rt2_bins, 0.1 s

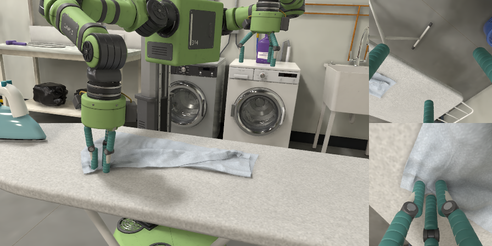R 325 -588 893, -6 -4 -100, -48 88 -1, 16. L 406 -76 1072, 0 0 -100, 0 100 0, 102. Camera 809 -921 1177, -60 74 -31, 77 64 4

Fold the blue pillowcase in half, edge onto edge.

0 127 130 127 128 129 128 227 128 128 128 128 128 128 0
